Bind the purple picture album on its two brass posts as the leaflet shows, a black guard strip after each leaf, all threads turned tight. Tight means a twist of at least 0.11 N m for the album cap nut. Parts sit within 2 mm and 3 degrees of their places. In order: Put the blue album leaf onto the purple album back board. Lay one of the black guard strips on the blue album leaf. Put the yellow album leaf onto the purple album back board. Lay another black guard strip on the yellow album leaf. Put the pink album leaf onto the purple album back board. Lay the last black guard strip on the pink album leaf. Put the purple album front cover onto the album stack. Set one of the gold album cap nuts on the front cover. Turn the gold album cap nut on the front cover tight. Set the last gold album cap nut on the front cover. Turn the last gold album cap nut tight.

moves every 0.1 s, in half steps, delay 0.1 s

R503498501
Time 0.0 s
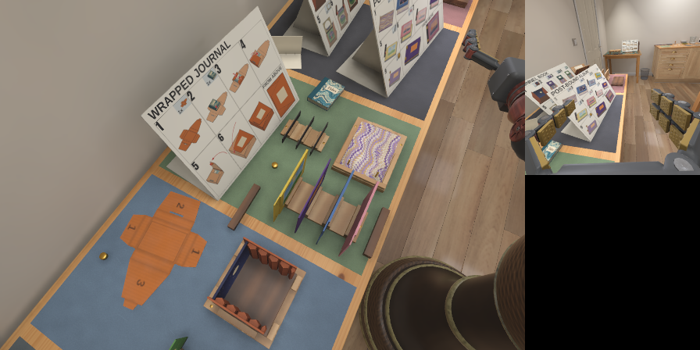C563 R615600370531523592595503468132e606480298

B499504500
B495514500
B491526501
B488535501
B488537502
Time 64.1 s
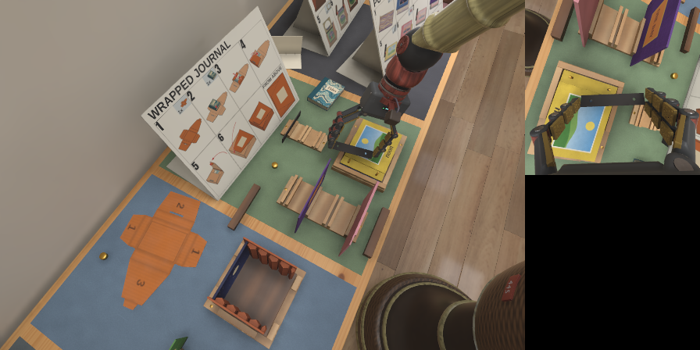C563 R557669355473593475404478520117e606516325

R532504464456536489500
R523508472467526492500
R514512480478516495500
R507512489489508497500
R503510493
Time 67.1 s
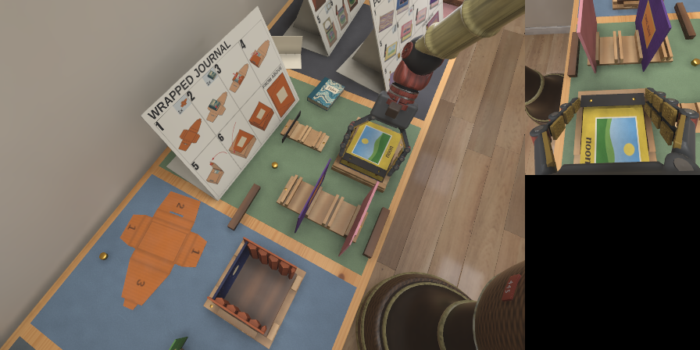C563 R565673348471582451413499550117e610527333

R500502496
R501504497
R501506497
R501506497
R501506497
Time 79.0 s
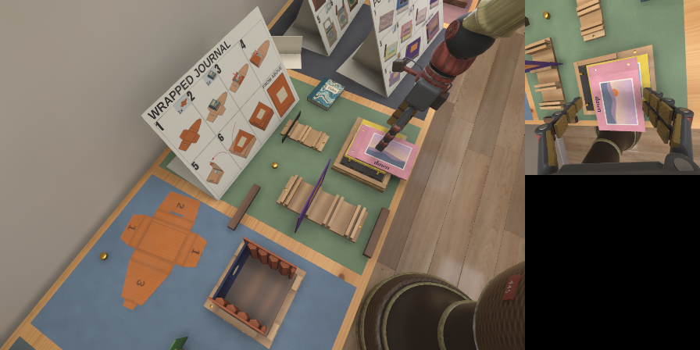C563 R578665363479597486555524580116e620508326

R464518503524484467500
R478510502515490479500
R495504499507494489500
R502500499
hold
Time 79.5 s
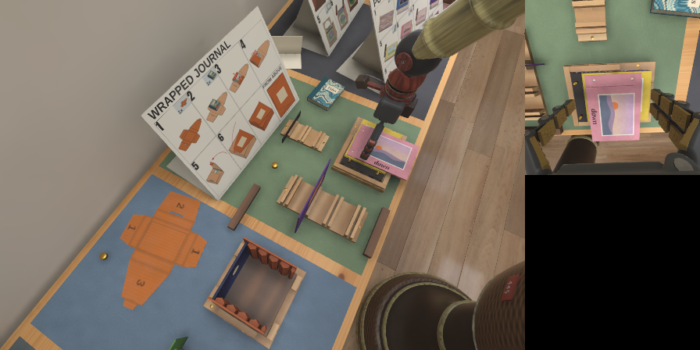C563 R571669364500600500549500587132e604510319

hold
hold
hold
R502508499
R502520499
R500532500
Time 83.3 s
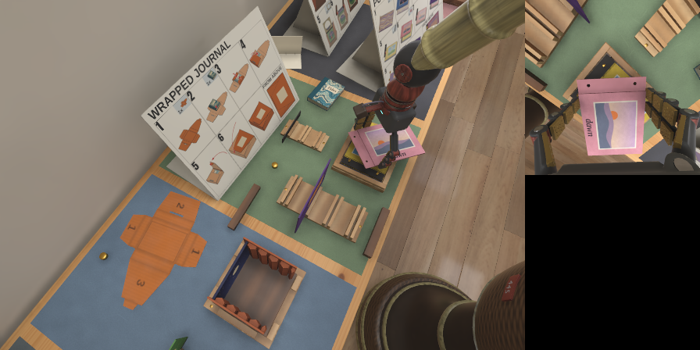C563 R569670358500600501468499595117e602510316

R496502481498434501500
R498502480500434500500
R498504480500438500500
R497504483500448500500
R497506488500460500500
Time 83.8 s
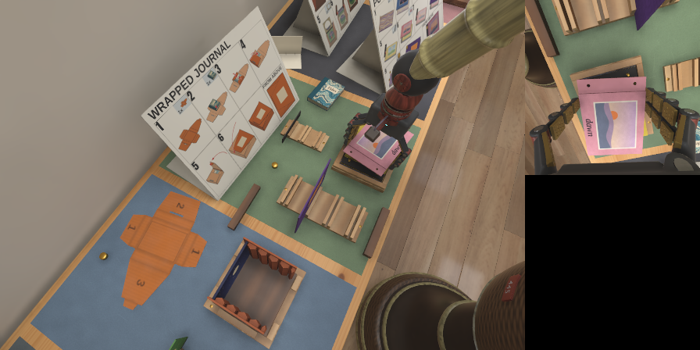C563 R568672354500600500422500563117e600510315

R500506493500478500500
R501506497500492500500
R502502499
hold
hold
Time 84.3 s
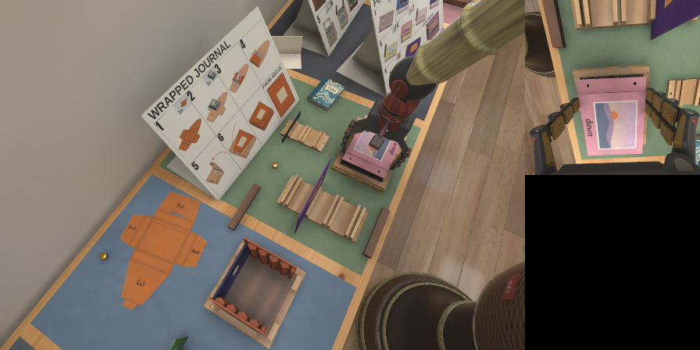C563 R568674353500600500414500551117e599511315

R502496499500498500500
hold
R500498500
R500502500
R502504499
R502506499
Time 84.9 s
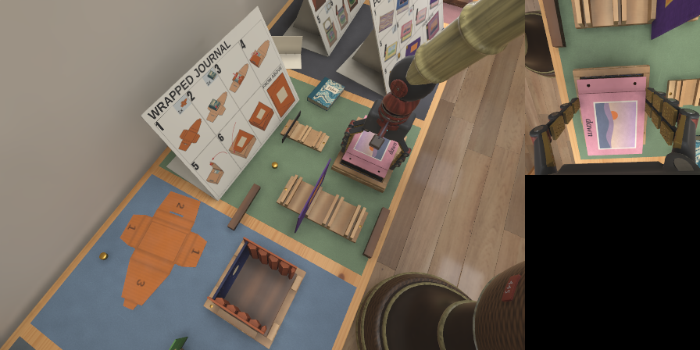C563 R568674353500600500414500550117e599512315

R502506499
R502506499
R501506497
R501506497
R501506497
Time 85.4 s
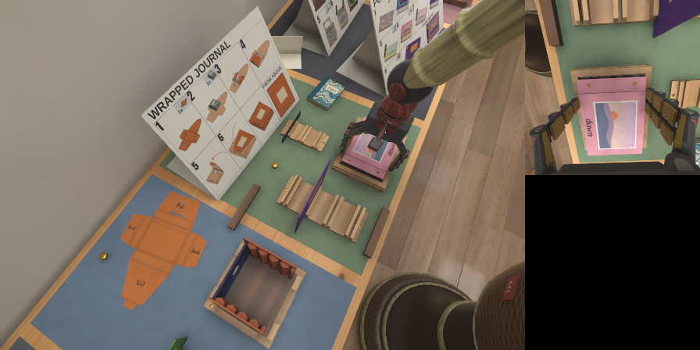C563 R568676353500600500414500550117e598513316

R502502499
hold
hold
R502498499498500501515
hold
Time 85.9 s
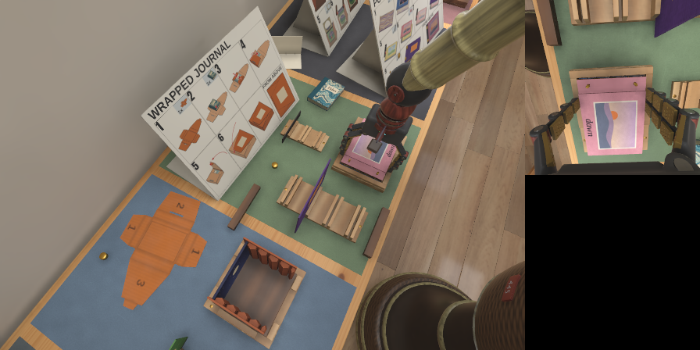C563 R568678353500600500413500550117e598514316

hold
hold
hold
hold
hold
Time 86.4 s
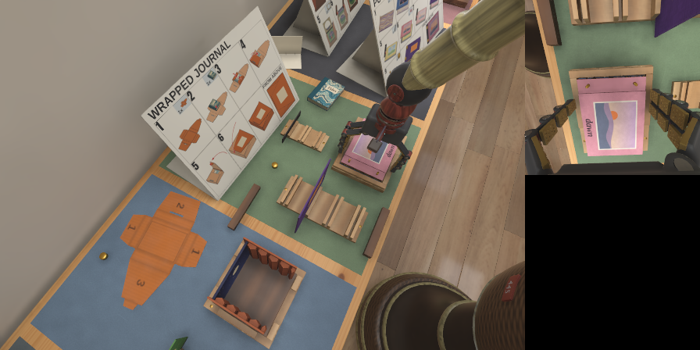C563 R568678353500600499413500550132e598515317

hold
R501496497
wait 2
R502488499
R502478499501498502500
R498462501504496502500
R494454501505490504500
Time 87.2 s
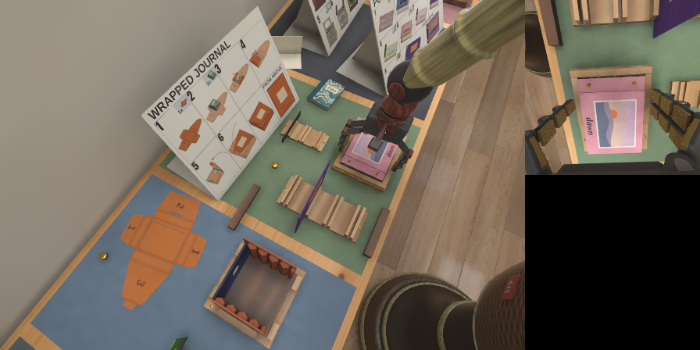C563 R568676353499600499413500550132e599513316

R481456511511478510500
R471470518517466516500
R467484520518462517500
R469492519517466516500
R473492517517468516500
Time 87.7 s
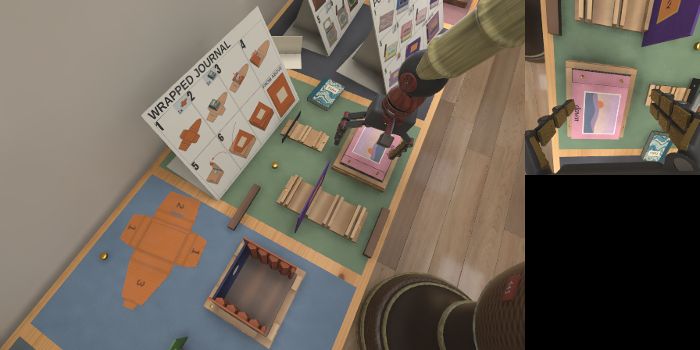C563 R562668356489599508405487530132e601507312

R474492516517468516500
R476490514515470517500
R476492514514470515500
R474492516517468516500
R470494516518464517500
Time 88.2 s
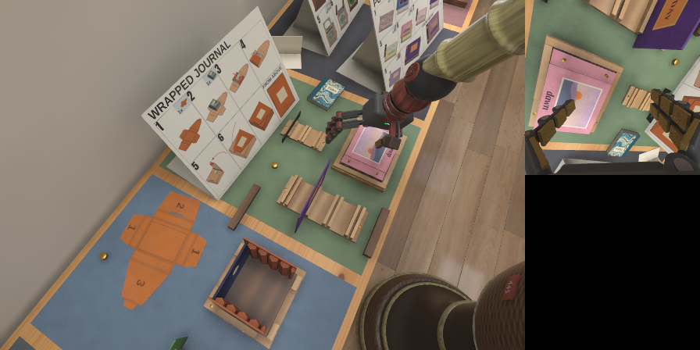C563 R555667361473595516404472501132e606509309

R466492518520460521500
R461494521524456521500
R455496527529454517500e521562488
R449506531538454512500
R443514537545456508500
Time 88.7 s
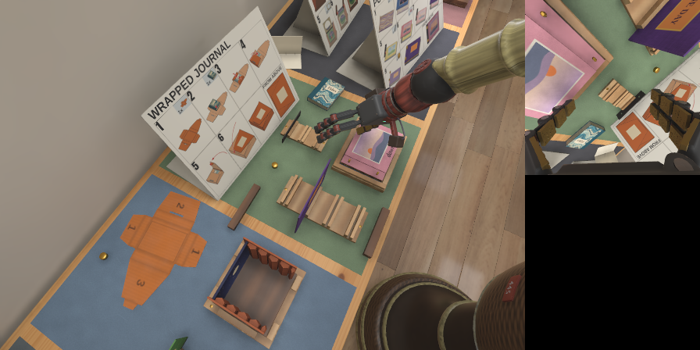C563 R546666366453586519415462462132e616523301

R442518532550458505500
R441516533551460504500
R442518532551462504500
R445518533550466502500
R458514528542472503500
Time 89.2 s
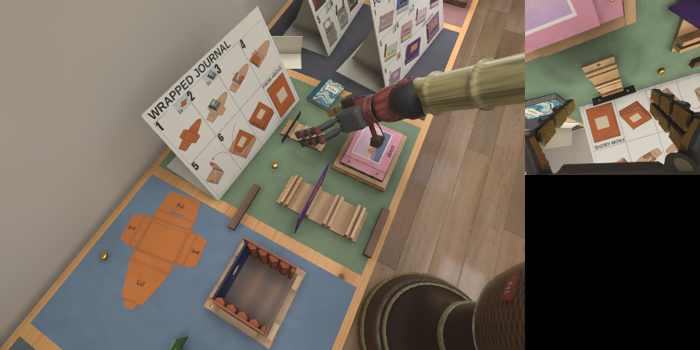C563 R531670376440573532438483423132e619547293

R469508519529480501500
R486504508515488502500e492526510
hold
hold
R501500497
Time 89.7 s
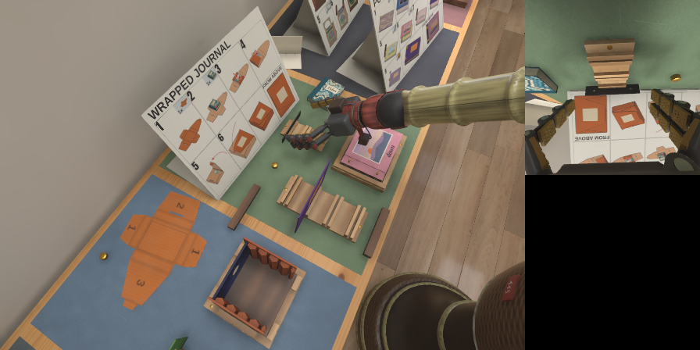C563 R523673380433565537451500413132e617556294

hold
hold
hold
R496506500
R489514504e482518516
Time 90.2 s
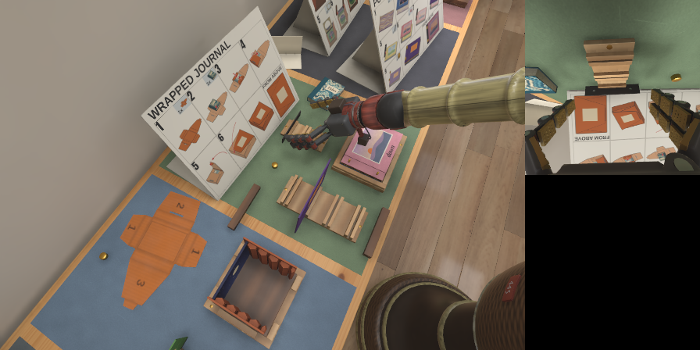C563 R523673380433564537451500413132e617557294

R484526508502500499500e472522524
R483526510e470520528
R487522506
R493510504
R500502500e490508511
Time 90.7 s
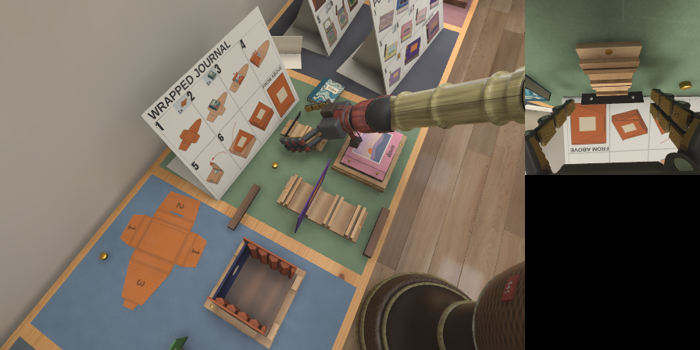C563 R519680382434565537451501413132e613561298

R502500499500500500478
hold
hold
R500498500
hold
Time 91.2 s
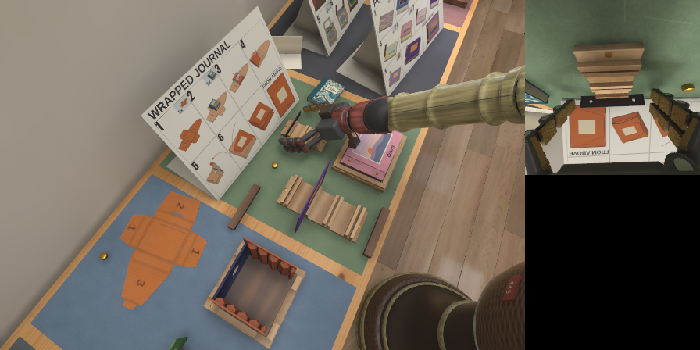C563 R519681383434565537451501413128e612561299

hold
hold
hold
R501496497500500500492
hold
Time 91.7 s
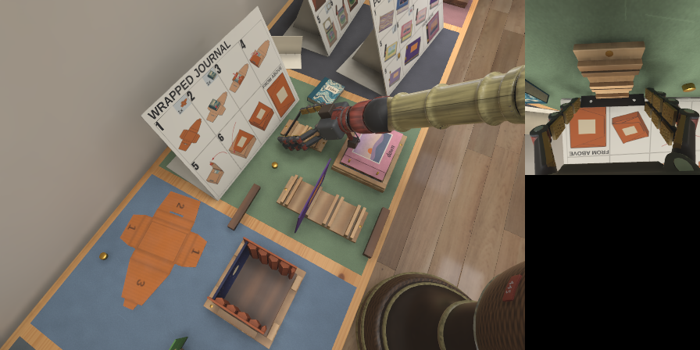C563 R519681383434565537451501413117e612561299

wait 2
R502488499
R503480498
R507466496496504500500
R514460492489510497500
R524460486478518495500
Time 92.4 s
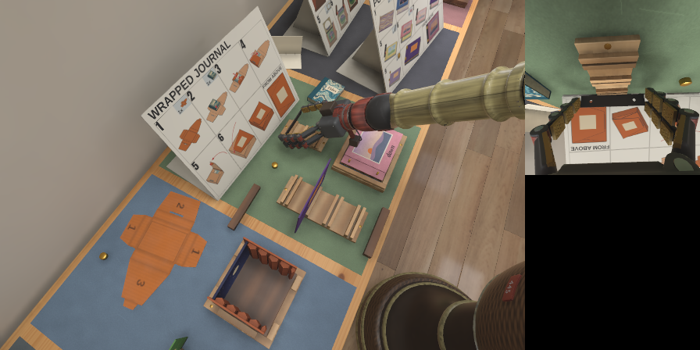C563 R519677382434565537450499414117e612559298

R537470476466526490500
R547478469458534488500
R551480469452538487500
R552484466452536487500
R551486469455534487500
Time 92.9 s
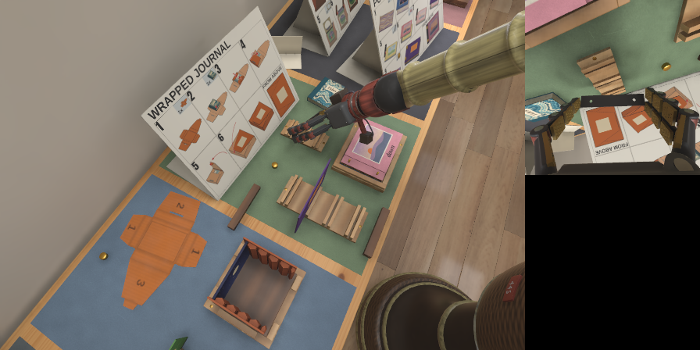C563 R529671377449581530428479433117e607535305

R550488467458534488500
R548488467458532488500e484452540
R547490462456532489500
R553494456452536487500
R556498454450540486500
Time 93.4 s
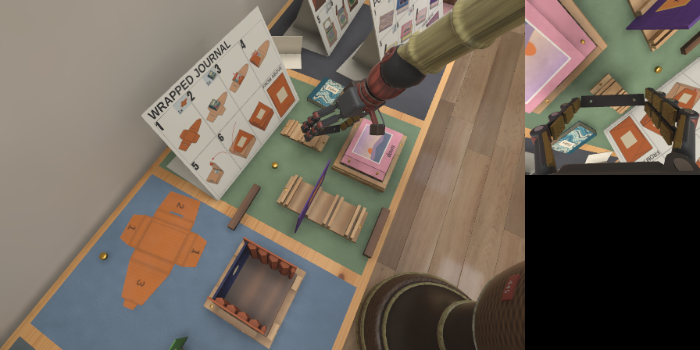C563 R540668369463592510411468466117e601517316

R552506455450540486500
R549504454450538486500
R548504452450538486500
R548504452450538486500
R546502453450538486500
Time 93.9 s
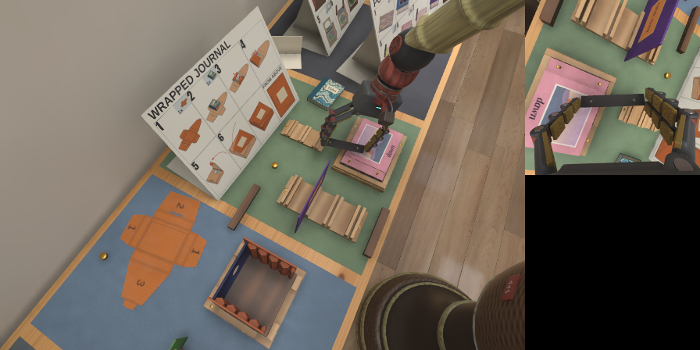C563 R553669358473594481404474511117e604516322

R545502454452538487500
R543504455453536488500
R537506461460532492500
R526510473473522493500
R515512482484512496500
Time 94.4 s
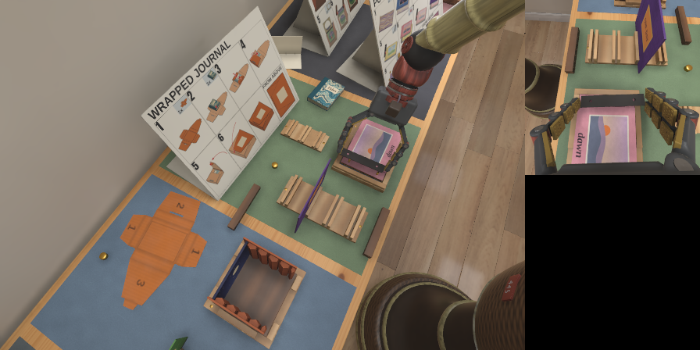C563 R563671349472584455412495546117e610522330

R505510490
R501506495497502499500
R501502497
hold
hold
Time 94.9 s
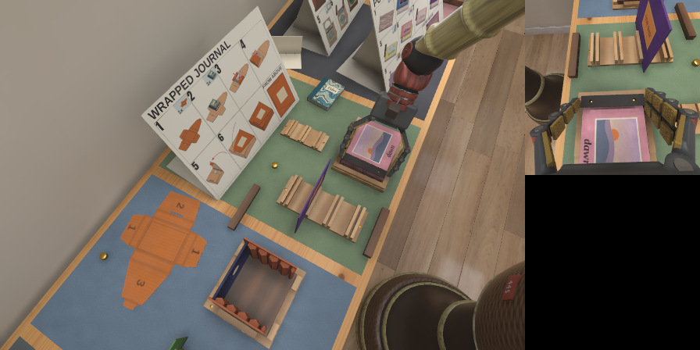C563 R564673347471582451413499550117e610526332

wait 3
R500500496
R500504496
R501506497
R502506499
R501506497
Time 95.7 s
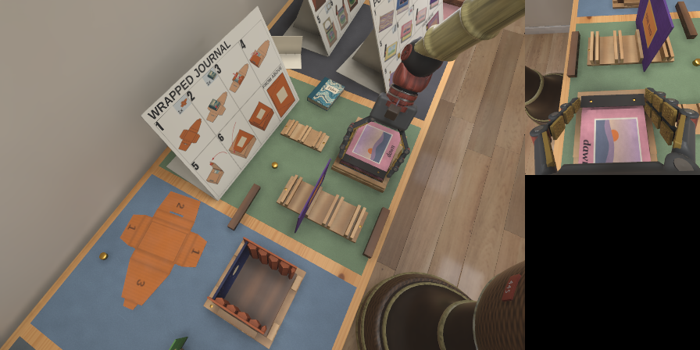C563 R564674347471582451413499550117e610527332

R501506497
R501506497
hold
hold
hold
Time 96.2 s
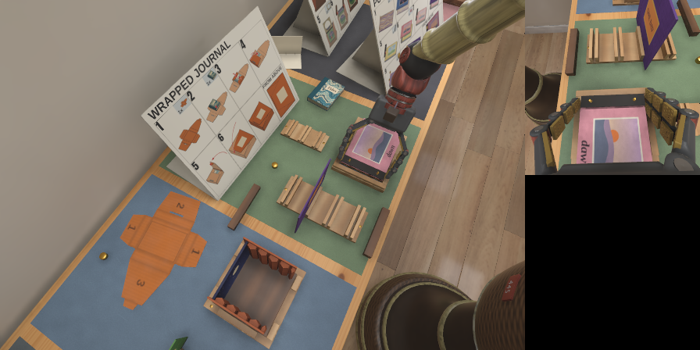C563 R564676347471582451413499550117e610529333

R501496497500500500515
hold
hold
hold
hold
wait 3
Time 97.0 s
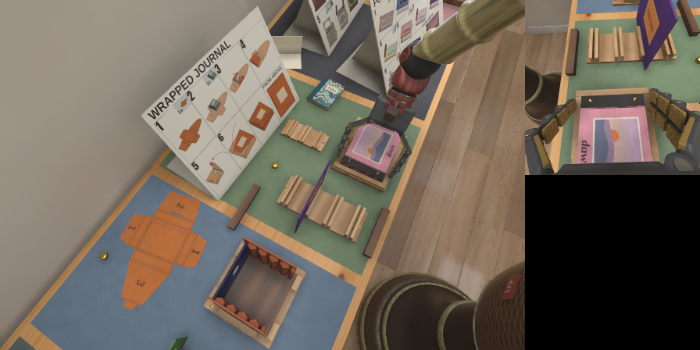C563 R565676347471582451413499550131e610529333

hold
hold
R502488499
R503476501500500500460
R501458509498500501460
R495446515495500503460
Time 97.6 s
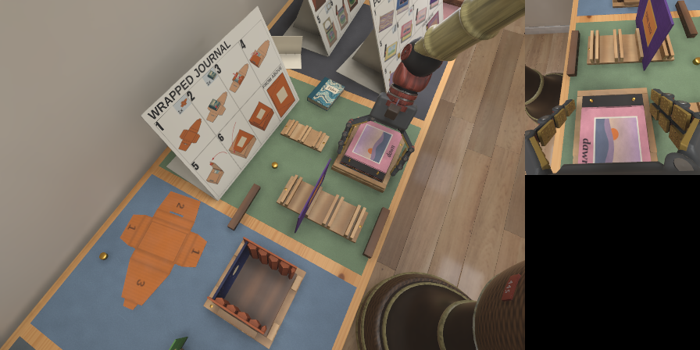C563 R565674348471582451413499550132e611528333

R481438523490500506500
R470438523485498509500
R459442520480498510460
R453444512480500510460
R446450495485500509460
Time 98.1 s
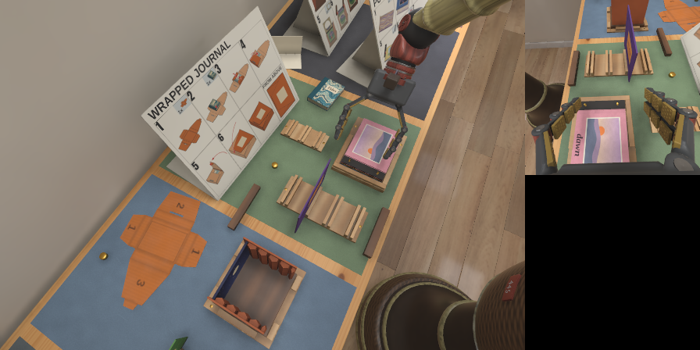C563 R558660353467574442413500549110e612526333

R441456480486500508460
R440462471488500507460
R443464471490500506460
R457470479491500505460
R472480484495500503460
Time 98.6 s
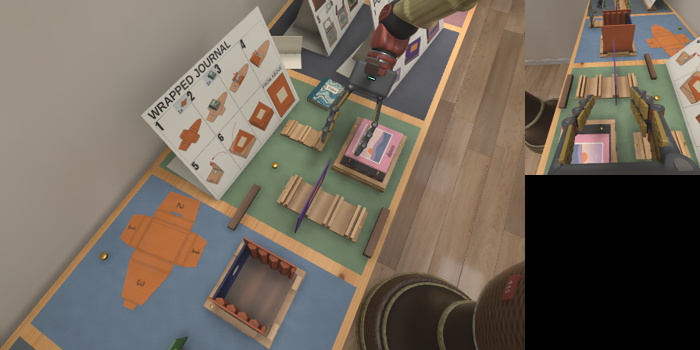C563 R544650349464566434413500549064e607528332

R489490493497502502464
R497494495
hold
hold
hold
